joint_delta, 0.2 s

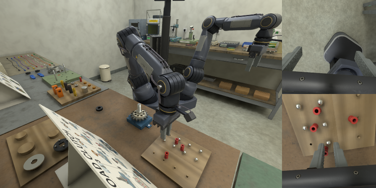R joints -11 35 3 80 -22 71 -14, 526 -153 58, 0 0 -100, 58 -82 0, 18. L joints 2 -14 -15 93 -23 94 8, 272 420 221, 0 0 -100, 48 -88 0, 110. Torso joints 421. Base. Camera 893 -303 464, -86 13 -49, 15 99 -1

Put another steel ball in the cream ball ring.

R500501500502499494501500 B500500500
